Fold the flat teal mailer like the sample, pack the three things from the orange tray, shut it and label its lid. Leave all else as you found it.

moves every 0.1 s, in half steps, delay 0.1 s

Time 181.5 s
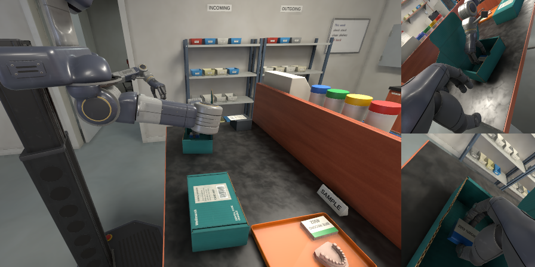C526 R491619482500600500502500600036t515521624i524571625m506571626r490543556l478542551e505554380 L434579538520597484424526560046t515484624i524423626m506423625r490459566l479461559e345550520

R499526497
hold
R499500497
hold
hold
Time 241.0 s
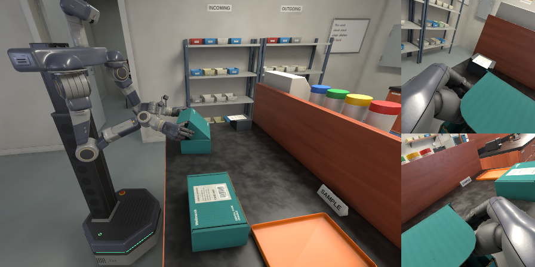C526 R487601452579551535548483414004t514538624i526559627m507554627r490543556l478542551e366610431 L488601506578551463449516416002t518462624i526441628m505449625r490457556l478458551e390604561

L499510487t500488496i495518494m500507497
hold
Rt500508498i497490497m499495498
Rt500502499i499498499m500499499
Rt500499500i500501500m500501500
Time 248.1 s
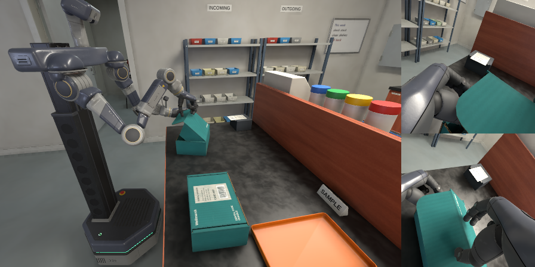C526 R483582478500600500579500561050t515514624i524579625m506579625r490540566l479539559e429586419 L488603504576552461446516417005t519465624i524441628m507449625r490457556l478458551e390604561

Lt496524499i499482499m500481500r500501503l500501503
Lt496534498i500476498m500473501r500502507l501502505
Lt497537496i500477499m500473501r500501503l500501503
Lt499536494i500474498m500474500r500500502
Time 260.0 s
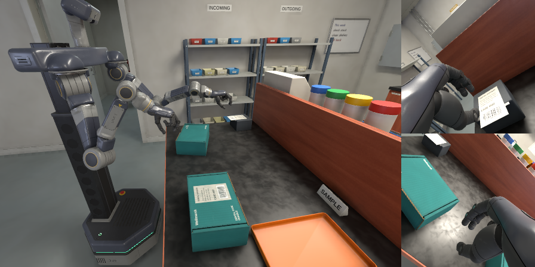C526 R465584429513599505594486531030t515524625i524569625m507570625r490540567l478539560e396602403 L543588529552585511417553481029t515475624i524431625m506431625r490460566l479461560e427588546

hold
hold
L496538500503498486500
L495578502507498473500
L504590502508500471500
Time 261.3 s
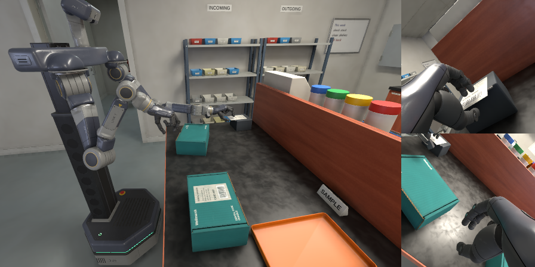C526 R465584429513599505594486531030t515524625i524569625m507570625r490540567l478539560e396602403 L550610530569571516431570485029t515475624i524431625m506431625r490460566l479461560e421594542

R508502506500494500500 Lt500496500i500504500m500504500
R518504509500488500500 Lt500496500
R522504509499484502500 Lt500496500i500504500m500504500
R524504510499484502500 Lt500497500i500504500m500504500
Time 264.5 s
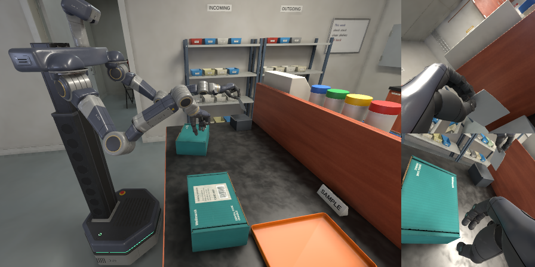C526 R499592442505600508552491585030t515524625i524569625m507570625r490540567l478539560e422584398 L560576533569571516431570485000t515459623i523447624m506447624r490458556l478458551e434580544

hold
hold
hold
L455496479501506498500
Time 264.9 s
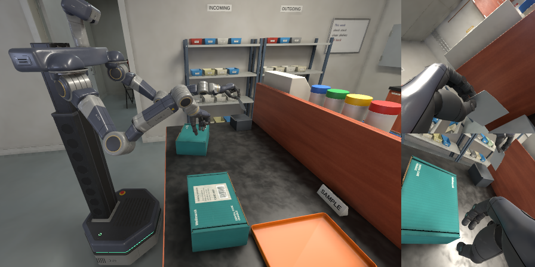C526 R499592442505600508552491585030t515524625i524569625m507570625r490540567l478539560e422584398 L560576533569571516431570485000t516459623i523448625m506448624r490458556l478458551e434580544

L409494458501512498500e447556519
L392496451500514500500
L392496451500514500500
L395498450499514502500
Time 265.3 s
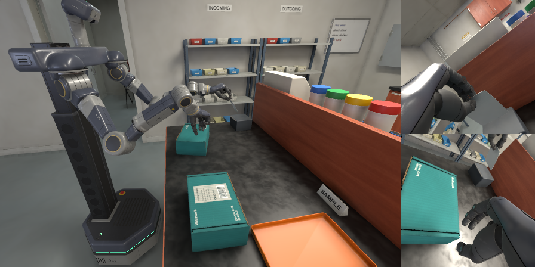C526 R498592442505600508552491585030t515524625i524569625m507570625r490540567l478539560e422584398 L542575524570570510430571491000t516459623i523448625m506448624r490458556l478458551e425590547

L397498451499512502500
L395496450500514500500
L394496452500514500500
L394496452499514502500e442530493
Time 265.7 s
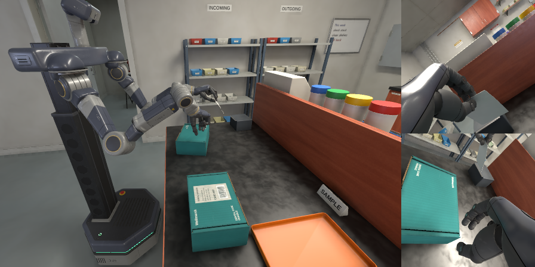C526 R499592442505600508552491585030t515524625i524569625m507570625r490540567l478539560e422584398 L519574513571570502430571498000t516459623i523448625m506448624r490458556l478458551e410600546

L395496450501514503500e442526493
L396498448502514501500e441524486
L401500446500512500500e442520483
L426506428499508502500
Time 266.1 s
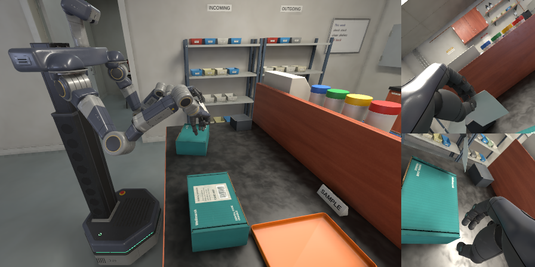C526 R499592442505600508552491585030t515524625i524569625m507570625r490540567l478539560e422584398 L497574502571570495430571505000t516459623i523448625m506448624r490458556l478458551e397607543

L456514408
L492526399500498500500
R500500504 L518534404500496500500
R502506522499498502500 L518546436500496500500
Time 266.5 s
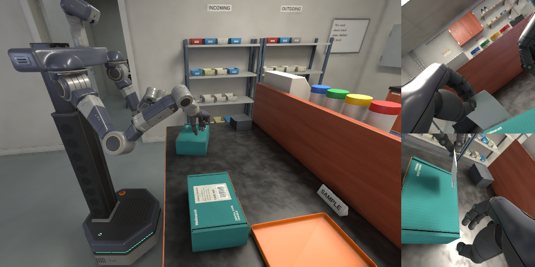C526 R499592442505600508553491585030t515524625i524569625m507570625r490540567l478539560e422584398 L490578482571571494430571506000t516459623i523448625m506448624r490458556l478458551e396607539

R501512544497496501500 L504552474
R499512554497494501500 L480546496
R499512556497494501500 L463536506
R502512553498496499500 L458534507
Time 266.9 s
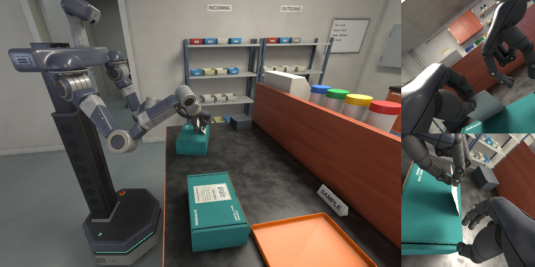C526 R499595451503600506550493586030t515524625i524569625m507570625r490540567l478539560e424584401 L489589475571571495429571505000t516459623i523448625m506448624r490458556l478458551e396607537

R503514551498496499500 L461538506
R503514551497496501500 L468542504
R502514553497496501500 L474544505
R501518550 L479548504
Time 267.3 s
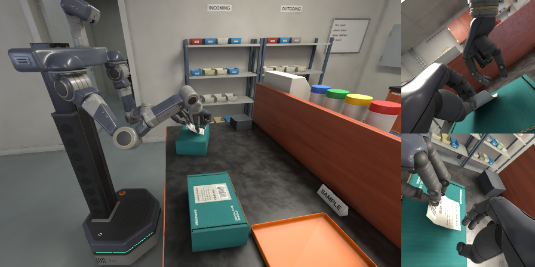C526 R500598463502600505547495588030t515524625i524569625m507570625r490540567l478539560e427583406 L482597476571571495429571505000t516459623i523448625m506448624r490458556l478458551e383610538

R500522548500496500500e508498516 L483548504
R497526540 L490528502
R495528528
R496526520
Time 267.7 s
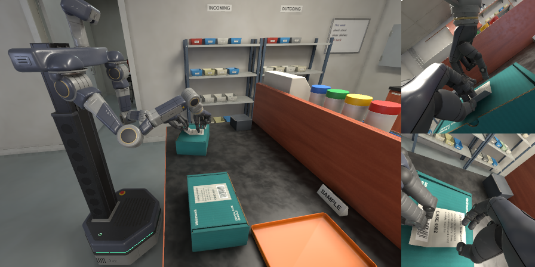C526 R500603472502600504545495589030t515524625i524569625m507570625r490540567l478539560e429583411 L479605477571571495430571505000t516459623i523448625m506448624r490458556l478458551e374610538

R496518516
R496510509
Rt501502500
Rt502504500
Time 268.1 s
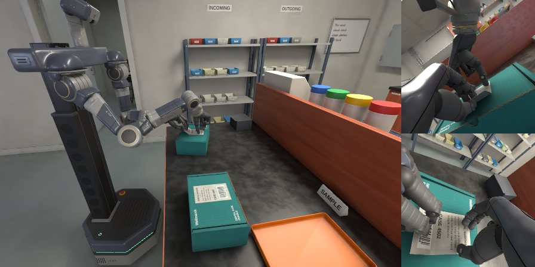C526 R500606475502600504545495589033t513521625i524569625m507570625r490540567l478539560e428585412 L479605477571571495429571505000t516460623i523448625m506448624r490458556l478458551e375610538

Rt503504500
Rt503505499
R497508501500500500500
Rt504506499 L500502500
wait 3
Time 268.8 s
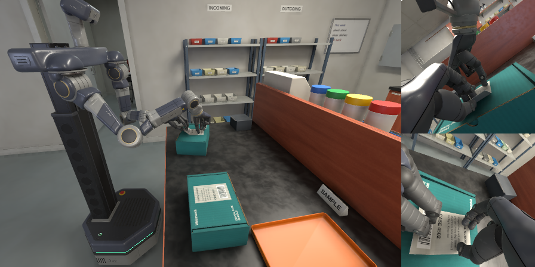C526 R500606475502600504545496589030t515524624i524569625m507570625r490540567l478539560e429584412 L479605477571571495430571505000t516460623i523448625m506448624r490458556l478458551e375610538

L502498501t501496499i499502499m500502499
Rt502503500 L502494501t501500500i500501500m500501500
L502492501t500502500i500498500m500498500
L502490501t500503500i500497500m500497500
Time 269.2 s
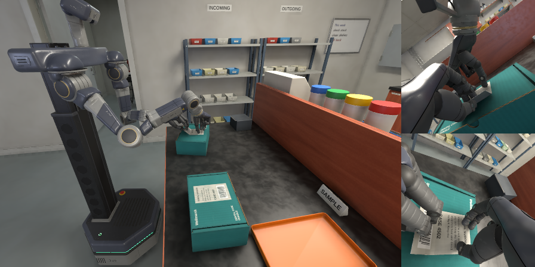C526 R500606475502600504545496589030t515525624i524569625m507570625r490540567l478539560e429584412 L480605477571571495429571505000t516461624i523448625m507448624r490458556l478458551e375610538

Lt500504500i500495500m500495500
R495504502 L495492502t500508500i500491501m500491501r500501502l500501501
R495494502t501503500 L475474509t500509500i500492501m500492501r501503503l501502505
R490482502 L457454521500500504500t500508500i500494501m500494501r500501506l500501503
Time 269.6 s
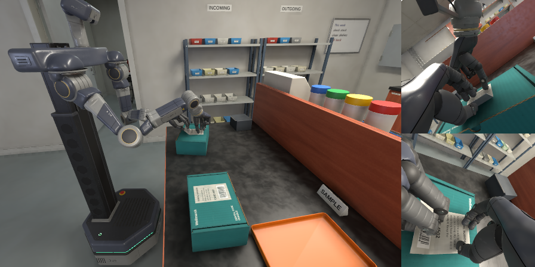C526 R500606475502600504545496589028t517526624i524569625m507570625r490540567l478539560e429584412 L479603477570571495429571505013t516468624i523440625m507440625r490458557l478459552e376610538

R462482504t499499501 L462452545502502512500t499506500r500501504l501502504
R435494506t498497500 L481462566502502516500r500500503l501502503
R450512505 L495466576502502516500i500499500m500499500r500500502
R481524503 L500468580501504518500t498500500r500500502l500500502
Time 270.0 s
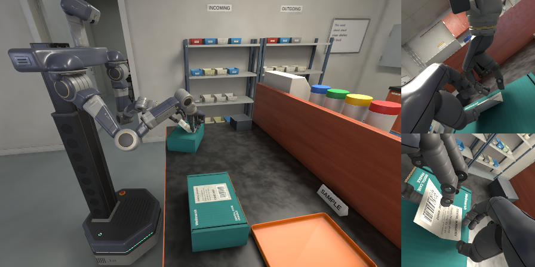C526 R491604476503600504545495589029t516526624i524569625m507570625r490540567l478539560e425588411 L473594488564577495423564506024t516475624i523437626m507436625r490460562l479461557e369610538

R497518501 L500470578501504518500t498499500r500500502
R501508498 L500468578501504518500t497497500r500500502l500500502
R502496496t496493502 L499468582503502519500t496495500r500500502
R493476501t498497501 L498472573504504517500l501500501
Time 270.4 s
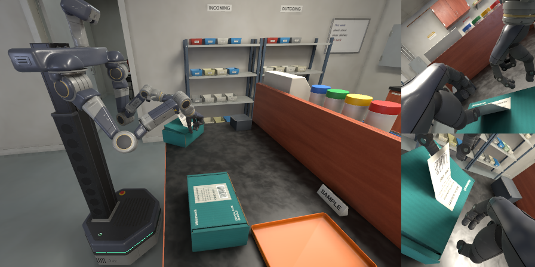C526 R490607476502600504545496589029t516526624i524569625m507570625r490540567l478539560e423590411 L473587505552585494415553509024t515475625i523436626m507436625r490460565l478461559e371610537

R463478506 L496482542502502512500t499496499
R436494508t500501500 L495492513
R451514504 L496496498500500500500t500496499
R481526499 Lt501496499
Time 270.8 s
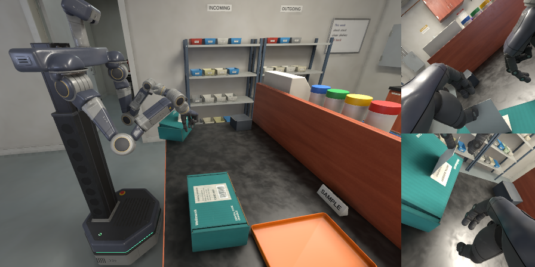C526 R482604477503600504545495589031t515524625i524569625m507570625r490540567l478539560e420592411 L472585513546588494412547510023t513473625i523436626m507436625r490460566l479461559e378610538

R498520499e493502495 Lt501496499
Lt501496499
L497500501
hold
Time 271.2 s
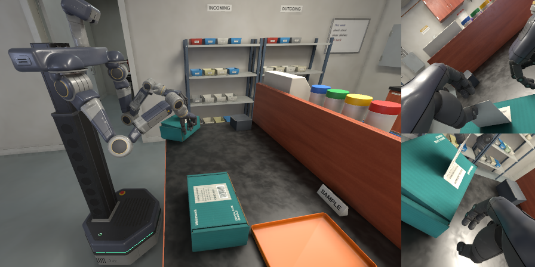C526 R482608477502600504545495589030t515524625i524569625m507570625r490540567l478539560e417594410 L473585513546588494412547510021t514471624i523436626m507436625r490460566l479461559e378610538

Lt501498500
hold
hold
R494462493500502500500t500492500i500508500m500508500 L497494512501502503500t501508500i500491500m500491500
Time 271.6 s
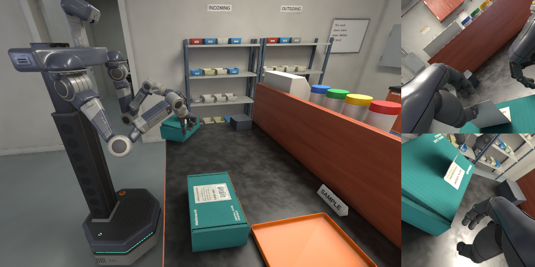C526 R481608477502600504545495589030t515524625i524569625m507570625r490540567l478539560e417594410 L473585513547588494412547510019t515470624i523436626m507436625r490460566l479461559e378610538

R491426481501506498500t500483500i500517500m500516500 L495488524501504507500t500518500i500483500m500483500
R481430457503512499500t500476500i500524500m500523500 L493486527501504507500t500526500i500477500m500476500
R471448434505518498500t501477500i500526500m500525500 L491488527501504507500t500527500i500475499m500475500
R467458423506520496500t501481499i500521499m500521500 L491488527501504507500t500523500i500478500m500474500
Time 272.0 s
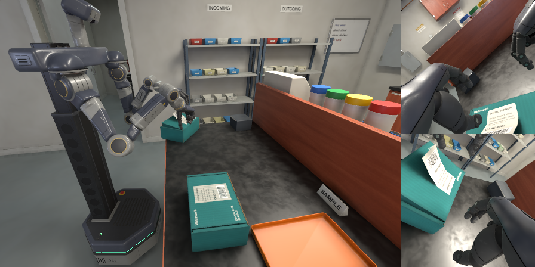C526 R479595470504600505551493586070t515505625i524590626m507589626r490540567l478539560e418592408 L472583518543590494411543513060t515490625i523416626m507415626r490460566l479461559e382610539

R466462419504520495500t500487498 L492486525501504507500t500516499e534492523
R466464419503522497500t500493498 L493488527501504509500t500509498
R466464421505522498500 L495488528501502509500i500496499
R466464421505522498500 L495488528501502507500
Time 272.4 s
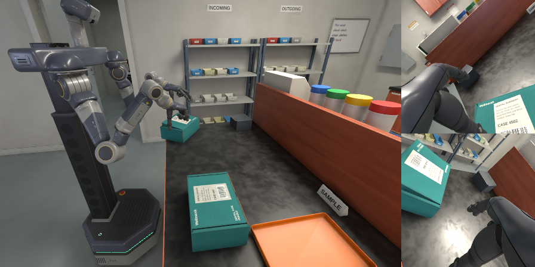C526 R472587453508599509564488576096t515489623i524604625m507606626r490540567l478539560e410596403 L470580524537593494409537516096t515511623i524398625m507394626r490460566l479461559e389608543

R466464419503522497500 L493488527501504507500i500497499
R466464419503522497500e474500474 L491488527501504507500t500501500
R468466426503520497500 L492488525501504507500
R480478455503512499500 L496492516
